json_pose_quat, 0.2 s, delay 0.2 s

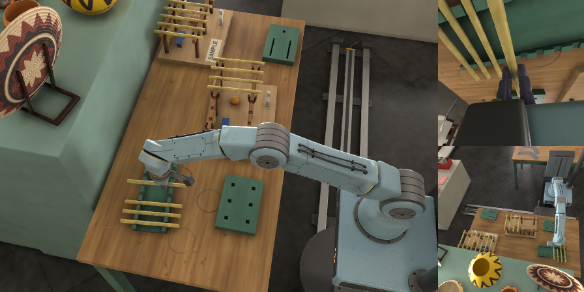R 747 29 86, 0 0 -100, 10 -99 0, 11. Base. Camera 453 585 1294, 11 -52 -85, -98 -19 0
{"arm": {"position": [0.747, 0.029, 0.086], "rotation": [0.001, 0.999, 0.050, 0.000], "gripper": 0.011}, "base": [0.000, 0.000, 0.000]}

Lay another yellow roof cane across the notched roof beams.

{"arm": {"position": [0.709, -0.036, 0.146], "rotation": [0.001, 0.999, 0.046, 0.000], "gripper": 0.000}}
